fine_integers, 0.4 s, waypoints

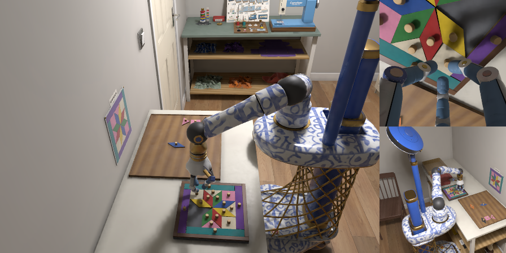R 455 365 865, 1 1 -100, 100 7 1, 19, tips 0 -17 146, 15 9 146, -15 9 147. Base. Camera 377 1150 1717, 10 -80 -59, -99 -9 -5
45481,36531,86490,21458,22911,165,1853,0,-1723,14649,1489,868,14647,-1487,889,14671,0,0,0

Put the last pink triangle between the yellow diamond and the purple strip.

48740,22243,86699,24991,18985,5,1830,0,-1737,14650,1492,890,14644,-1508,920,14674,-4,19,2
